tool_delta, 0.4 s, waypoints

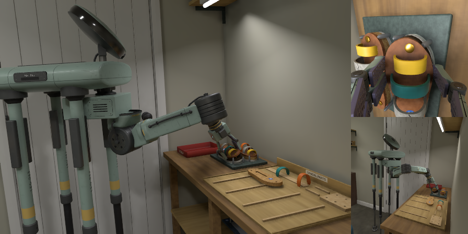R 249 389 1400, 47 87 15, -83 49 -27, 69. Base. Camera 1259, -1 15 99, 100 6 0

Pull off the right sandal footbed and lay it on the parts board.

R499501497512500500481 B500500500
